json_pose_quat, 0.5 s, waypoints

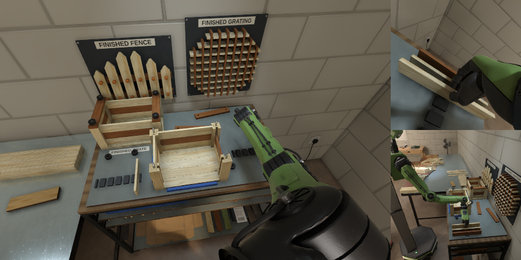R 403 -613 925, -2 -1 -100, -45 -89 1, 5, tips 15 36 124, 24 57 125, 6 57 124, -10 42 56. Base. Head -35 47. Camera 115 -46 1618, 56 -39 -73, -58 -82 0
{"arm": {"position": [0.403, -0.613, 0.925], "rotation": [0.005, 0.973, -0.232, -0.010], "gripper": 0.005, "thumb": [0.015, 0.036, 0.124], "index": [0.024, 0.057, 0.125], "middle": [0.006, 0.057, 0.124], "ring": [-0.010, 0.042, 0.056]}, "base": [0.000, 0.000, 0.000], "head": [-0.614, 0.819]}

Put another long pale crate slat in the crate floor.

{"arm": {"position": [0.470, -0.550, 1.063], "rotation": [0.027, 0.999, -0.029, -0.004], "gripper": 0.000, "thumb": [0.016, 0.047, 0.121], "index": [0.023, 0.052, 0.124], "middle": [0.006, 0.052, 0.122], "ring": [-0.010, 0.041, 0.056]}}
